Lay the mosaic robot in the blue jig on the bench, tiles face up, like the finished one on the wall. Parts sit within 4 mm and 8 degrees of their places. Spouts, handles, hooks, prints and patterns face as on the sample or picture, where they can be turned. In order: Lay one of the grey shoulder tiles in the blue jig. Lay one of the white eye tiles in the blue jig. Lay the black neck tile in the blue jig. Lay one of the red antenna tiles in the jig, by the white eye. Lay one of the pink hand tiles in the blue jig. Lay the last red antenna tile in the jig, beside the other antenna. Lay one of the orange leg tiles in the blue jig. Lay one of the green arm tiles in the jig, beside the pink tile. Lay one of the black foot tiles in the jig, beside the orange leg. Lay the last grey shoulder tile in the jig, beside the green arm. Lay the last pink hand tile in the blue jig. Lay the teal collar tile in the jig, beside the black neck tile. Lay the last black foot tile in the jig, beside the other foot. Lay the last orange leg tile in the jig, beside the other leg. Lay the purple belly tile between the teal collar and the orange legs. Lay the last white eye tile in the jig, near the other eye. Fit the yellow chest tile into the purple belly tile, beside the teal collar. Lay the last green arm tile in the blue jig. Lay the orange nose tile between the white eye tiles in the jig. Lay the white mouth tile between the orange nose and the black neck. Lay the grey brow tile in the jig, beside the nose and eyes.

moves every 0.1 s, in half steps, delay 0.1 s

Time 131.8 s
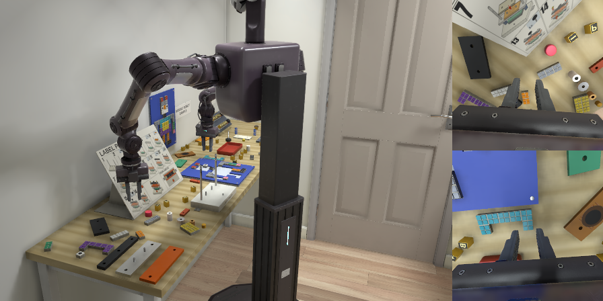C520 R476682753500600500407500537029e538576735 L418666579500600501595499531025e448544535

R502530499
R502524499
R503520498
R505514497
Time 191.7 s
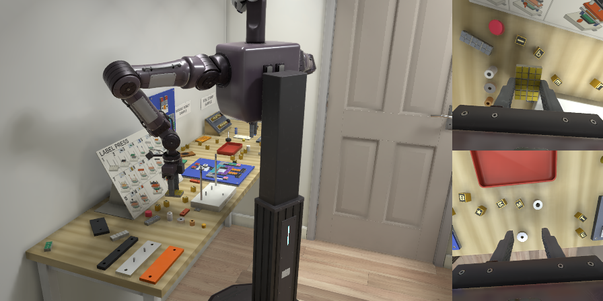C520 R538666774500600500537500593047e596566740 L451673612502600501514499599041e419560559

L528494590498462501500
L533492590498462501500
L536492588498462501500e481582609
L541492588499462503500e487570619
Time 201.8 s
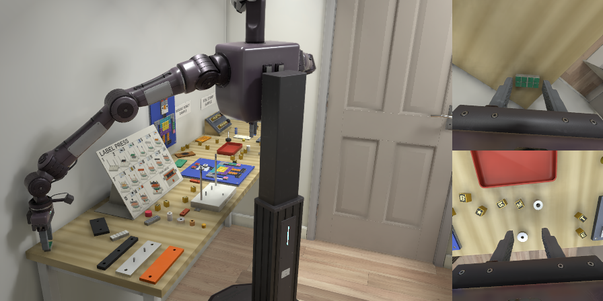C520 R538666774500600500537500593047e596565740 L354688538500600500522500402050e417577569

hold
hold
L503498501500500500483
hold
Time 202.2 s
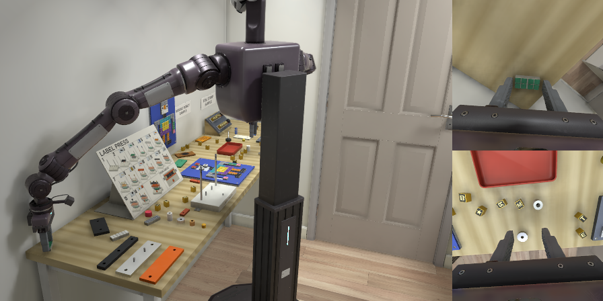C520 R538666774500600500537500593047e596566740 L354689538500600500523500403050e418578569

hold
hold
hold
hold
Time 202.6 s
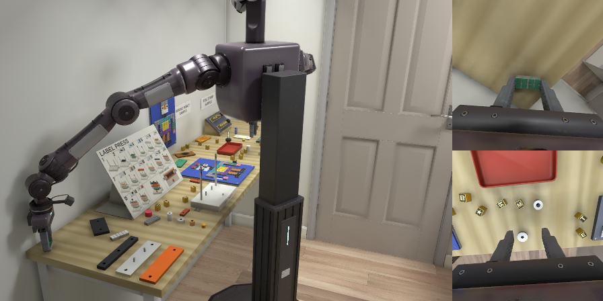C520 R538666774500600500537500593047e596566740 L354689538500600500523500403041e418579570

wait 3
L504496500
L507496500
hold
L505498501
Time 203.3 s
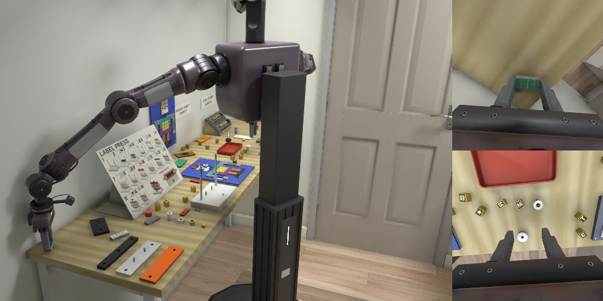C520 R538666774500600500537500593047e596566740 L354689538500600500523500403041e417577569

hold
hold
L502464499
L505436501501502502500e496428470
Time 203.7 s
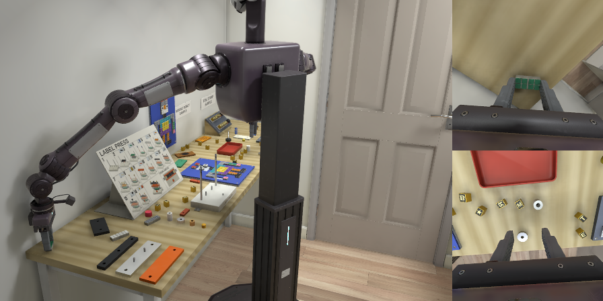C520 R538666774500600500537500593047e596566740 L354687538500600500522500403041e417573568

L530434515501510502500e510416447
L557444533499520498500
L577452547501526497500
L586460554502530499500
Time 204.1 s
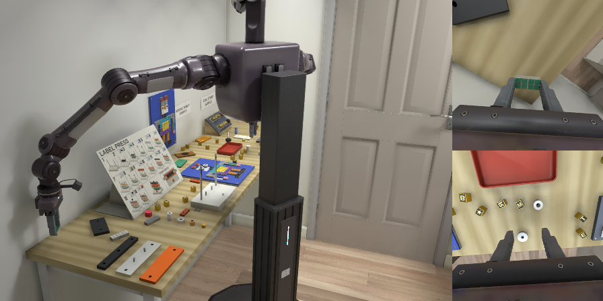C520 R538666774500600500537500593047e596566740 L362675543499600499512500401041e420559558

L588468557500534500500
L587476560500534500500
L587482564502532499500
L587484564502532499500
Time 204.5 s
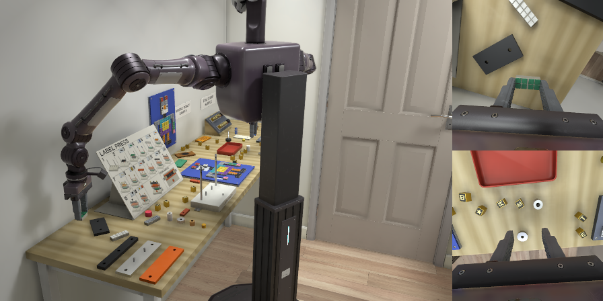C520 R538666774500600500537500593047e596566740 L381669556499600500487500401041e432546545

L587488567500532500500
L583492569500532500500
L582496570501534497500
L579498574501534497500
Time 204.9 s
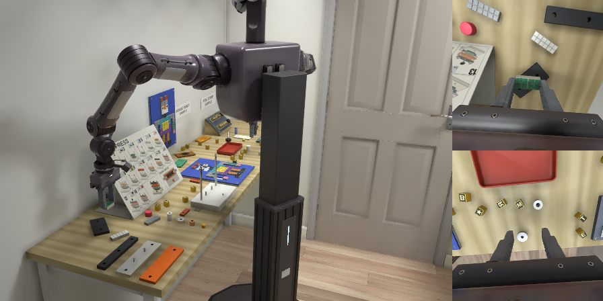C520 R538666774500600500537500593047e596566740 L401667573499600500460500408041e438539542

L577498578500532500500
L574500577500532500500
L572502578502532499500
L569502580502532499500
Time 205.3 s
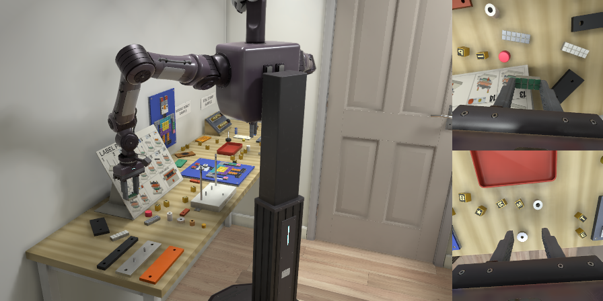C520 R538666774500600500537500593047e596566740 L417667590500600500438500421041e435541544

L567500581499532498500
L566500584499532498500
L565502585500532500500
L563502586500532500500
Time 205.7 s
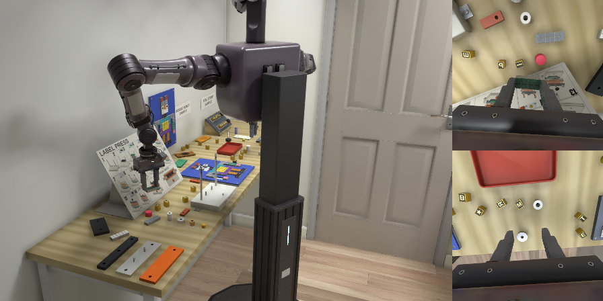C520 R538666774500600500537500593047e596566740 L430667607500600500423500437041e428547549

L562502584500532500500
L563500586500532500500
L563500586500532500500e450572600
L563500586500532500500
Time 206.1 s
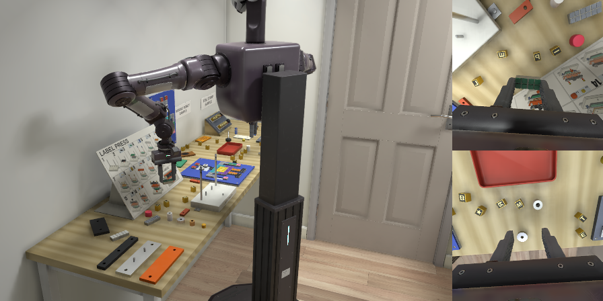C520 R538666774500600500537500593047e596566740 L446668629500600500408500461041e414566569

L562500584500532500500
L567502581502532499500e484554629
L570502582502532499500e492540638
L570504582500532500500e501524651
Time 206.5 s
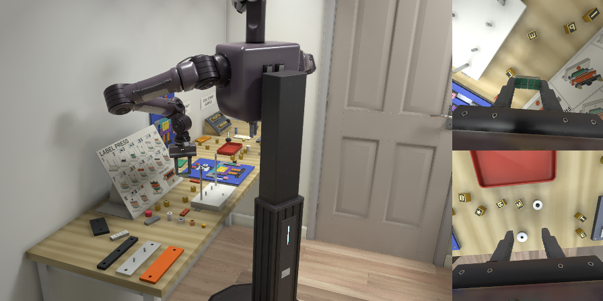C520 R538666774500600500537500593047e596566740 L458668645500600500402500482041e410576590

L572506578500532500500e512500656
L573508575502534499500e526482652
L570514570502534499500e540494630
L567516562500530500500e547512602
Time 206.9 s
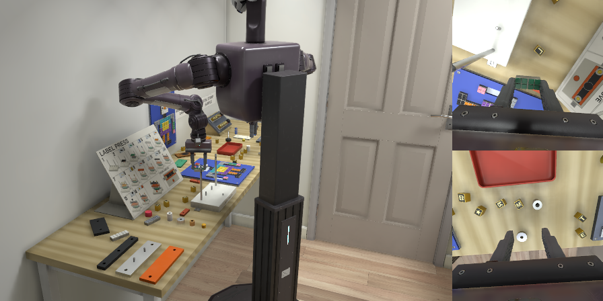C520 R538667774500600500537500593047e596565740 L473670663500600500400500507041e413577623

L564518553502526499500
L560522546502526499500
L552524536502522499500
L544524530502518499500
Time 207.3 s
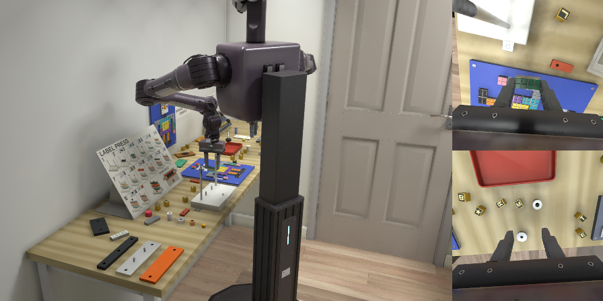C520 R538667774500600500537500593047e596565740 L487675675500600500404500527041e424581642

L531526521500514500500
L522528513501510502500
L510524506
L504520500
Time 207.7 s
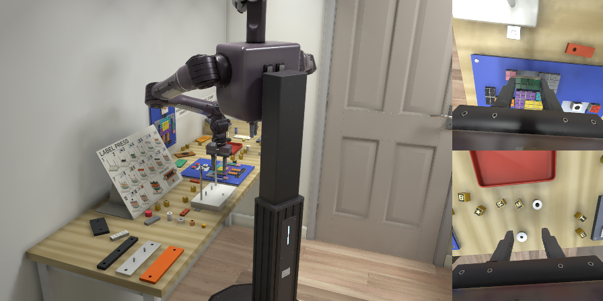C520 R538667774500600500537500593047e596565740 L494681680500600500407500536041e431585649

L502510499
L499502498
hold
hold
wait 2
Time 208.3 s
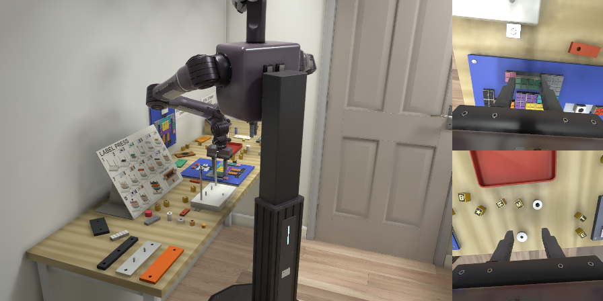C520 R538667774500600500537500593047e596565740 L494683680500600500407500536041e432586649

L498500497
L497500495
L497500495
hold
hold
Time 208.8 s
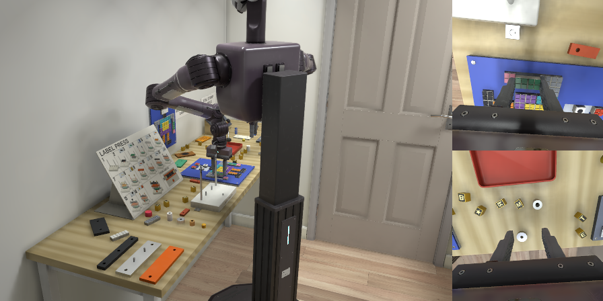C520 R538667774500600500537500593047e596565740 L493683680500600500407500536041e432586649

L501500497499502498500
L500500496
L500504496
L501508497
L501510497
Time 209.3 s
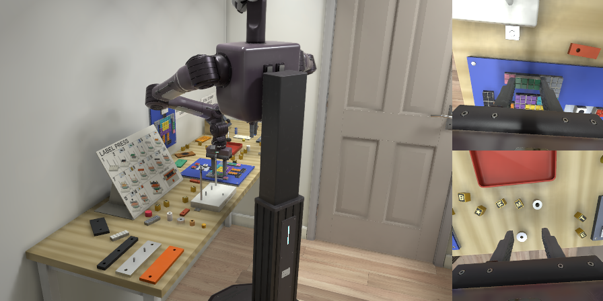C520 R538667774500600500537500593047e596565740 L493684679500600500407500537041e432587649

L501510497
hold
hold
hold
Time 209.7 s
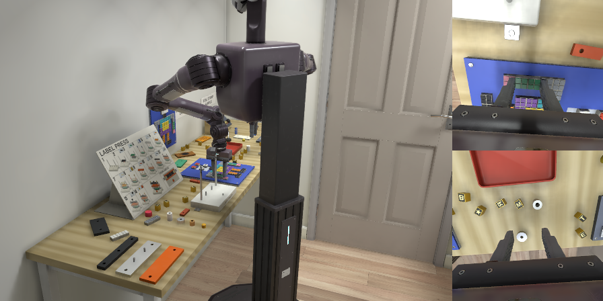C520 R538667774500600500537500593047e596565740 L494686680500600500407500537041e432588648

L498500497500500500510
L498500497500500500506
hold
L501498497
hold
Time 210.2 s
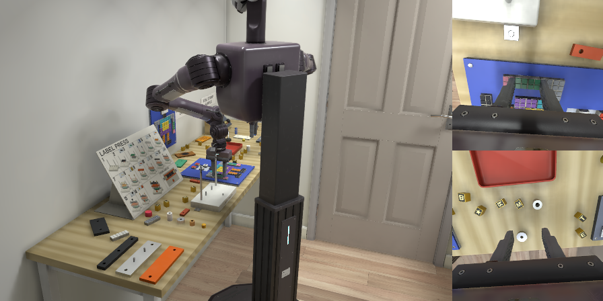C520 R538667774500600500537500593047e596565740 L493686679500600500407501537049e432588648

hold
L499486498e500488507
L499464498
L482454506498500501500
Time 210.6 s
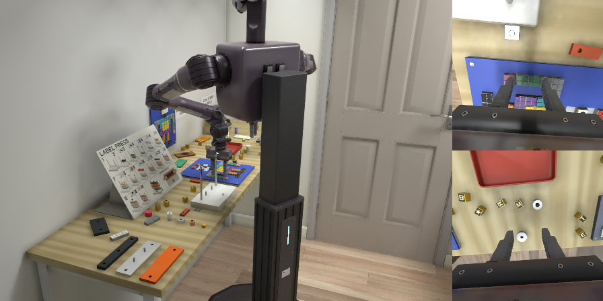C520 R538666774500600500537500593047e596565740 L493684680500600500407500537047e432587649

L453458519495500503500
L429468529490500503481e481452507
L416478534489500504500e486440515
L411486539487500505500e494446517
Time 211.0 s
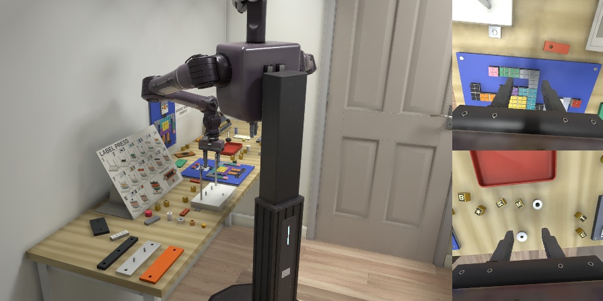C520 R538667774500600500537500593047e596566740 L482676685498600495407500537047e428579649

L411492539487500505500e502464515
L412496536487500505500e504476511
L412498536489500504500
L412498536489500504500
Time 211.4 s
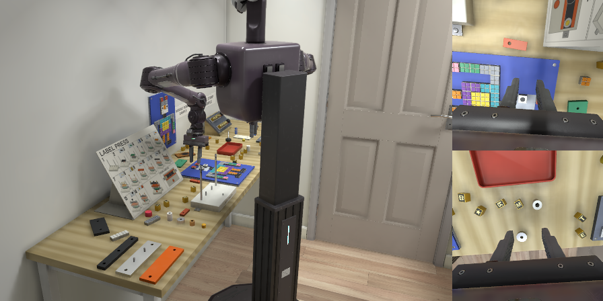C520 R538667774500600500537500593047e596565740 L462674694495599485407501537028e428570652

L411498534488500507500e531480533
L412502536490500506500e542484543
L416508539490500506500
L431520529491500505500
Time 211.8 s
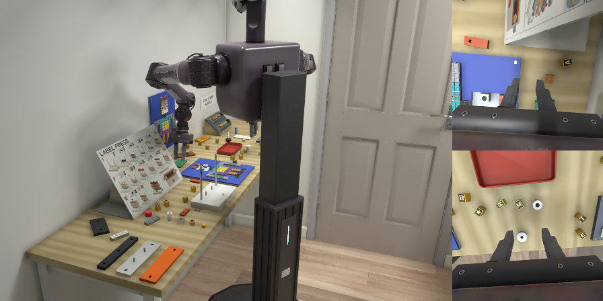C520 R538667774500600500537500593047e596565740 L442675702491597475407501537028e433567658

L449532519493500504500
L468530510
hold
L497502495
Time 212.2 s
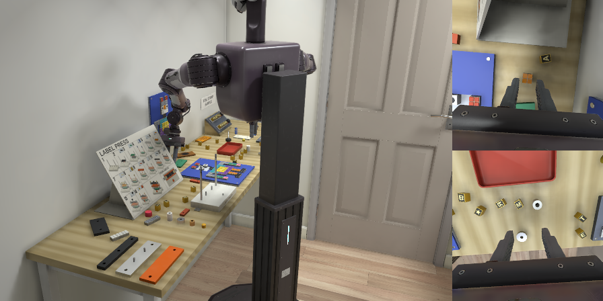C520 R538667774500600500537500593047e596565740 L433681707489595471407501537028e445574665

hold
L500498493
hold
hold
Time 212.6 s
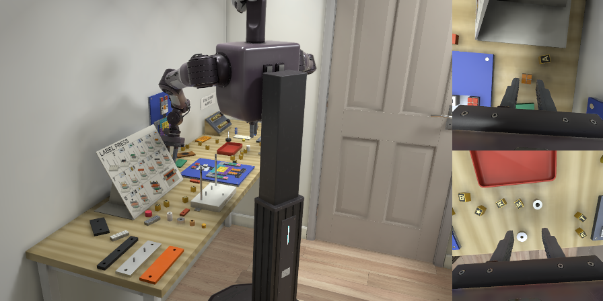C520 R538666774500600500537500593047e596565740 L433681707489595471407500537028e445574665

L501512490500504500500
L502524487500506500500
L500526488
L498522489
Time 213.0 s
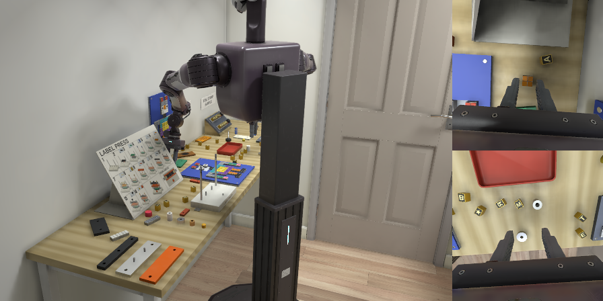C520 R538667774500600500537500593047e596565740 L433685706488595471408500539028e446576665

L498518489
L499514491
hold
hold
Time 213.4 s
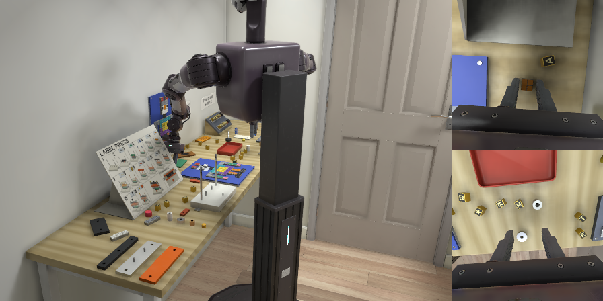C520 R538667774500600500537500593047e596565740 L433689705488595471408500539028e448579665

hold
L500498493500500500483
hold
hold
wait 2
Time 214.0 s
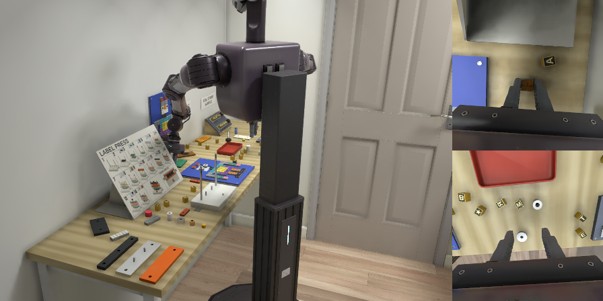C520 R538667774500600500537500593047e596565740 L433689705488595471408500539020e449580665

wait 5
L500496493
L501496490
hold
hold
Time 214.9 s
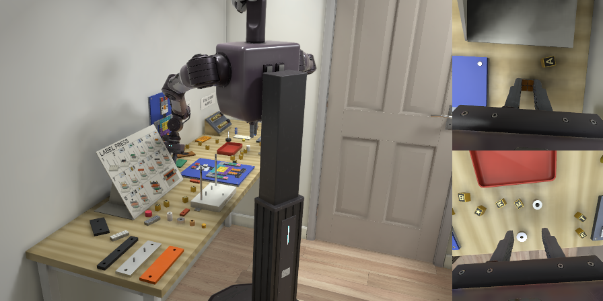C520 R538667774500600500537500593047e596565740 L432689705488595471408500539019e448579664

hold
L501466495
L506438494
L527432498
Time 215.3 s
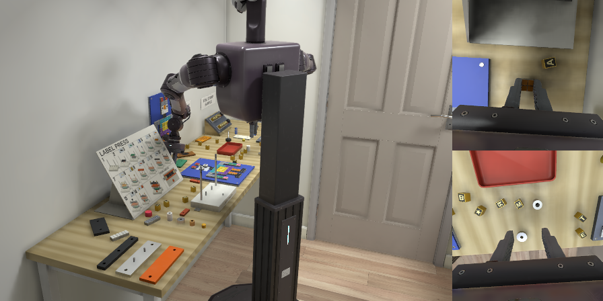C520 R538667774500600500537500593047e596565740 L433686705488595471408500539019e445577664

L557444501
L579458504500498500500e517472520
L589474505e532480525
L587488506500498500500
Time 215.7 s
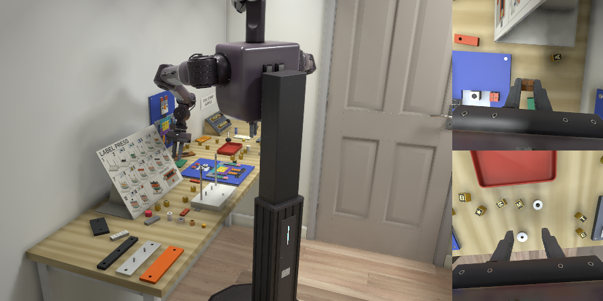C520 R538667774500600500537500593047e596565740 L444674706488595472408500539019e441568664

L580500506
L572510504500498500500
L563514504
L553518503
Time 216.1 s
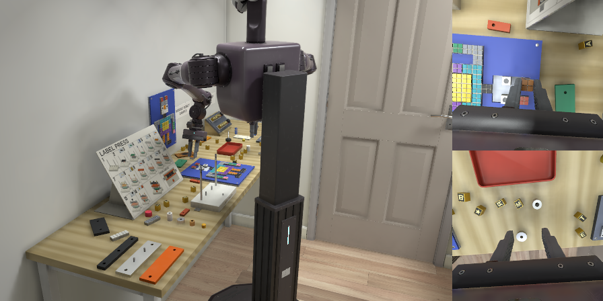C520 R538667774500600500537500593047e596565740 L462674708488595471407500537019e449569668

L545522501
L532524499502498499500
L520526498
L508522498
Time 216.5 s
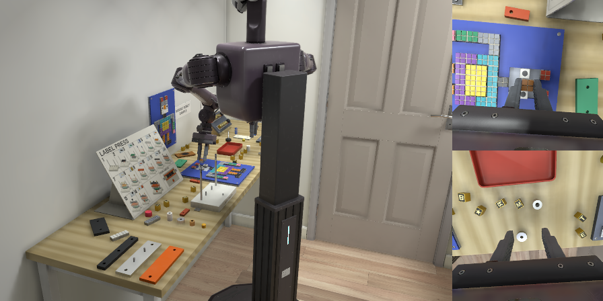C520 R538667774500600500537500593047e596565740 L472680709489595471407500536019e459575671

L505516497
L501508497
L500502496
hold
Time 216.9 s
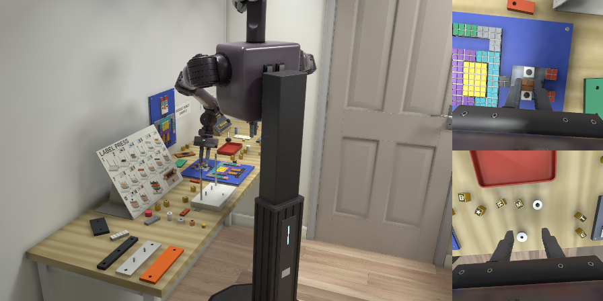C520 R538667774500600500537500593047e596565740 L473683710489595471407500536019e461576671

hold
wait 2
L498498497
hold
hold
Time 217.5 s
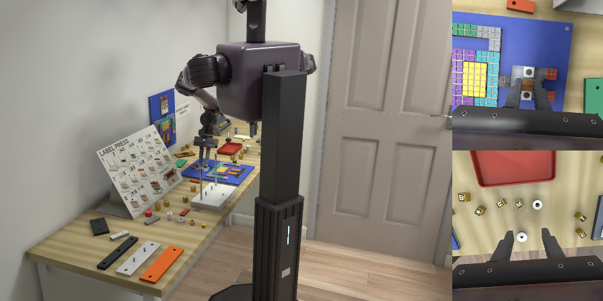C520 R538667774500600500537500593047e596565740 L473683710489595472407500536019e461576671

hold
L500498496
hold
Le511518498
L500500496
L499506494498500501500
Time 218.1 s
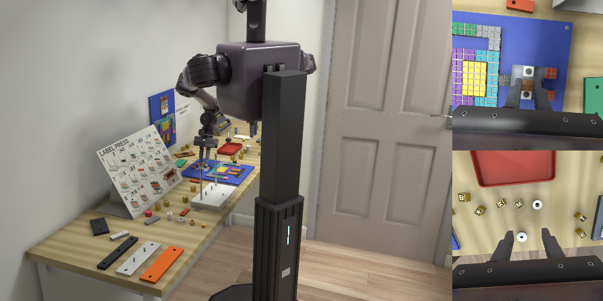C520 R538666774500600500537500593047e596565740 L473683710489595471407500536019e461578670

L498510497
L501510495
L501508495
L498506497
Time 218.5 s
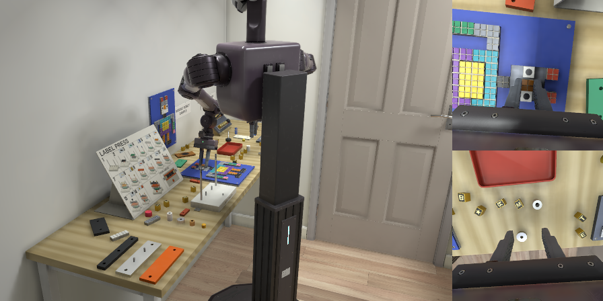C520 R538667774500600500537500593047e596565740 L473686710489595471407500536019e464580670

L499504494e511514498
L500504493e508516498
Le511512498
hold
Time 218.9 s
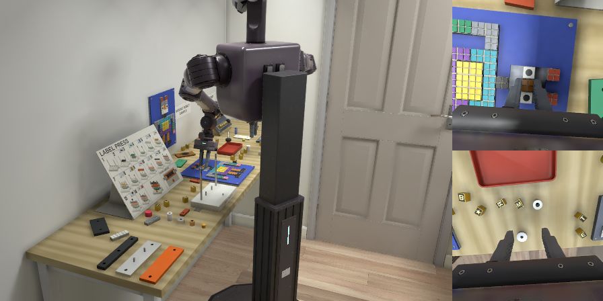C520 R538667774500600500537500593047e596566740 L473687710489595471407500536019e464582669

L500498496
hold
hold
L500498496500500500510
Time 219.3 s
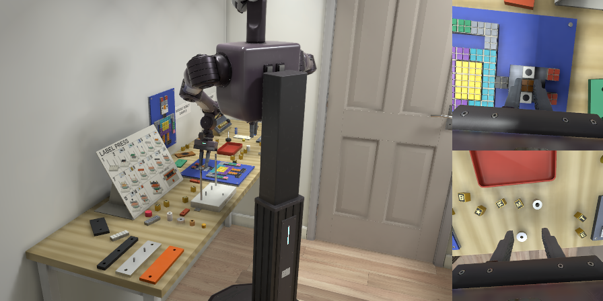C520 R538667774500600500537500593047e596565740 L473687710489595471407500536019e465583669

L500498496500500500506
hold
hold
L500490493
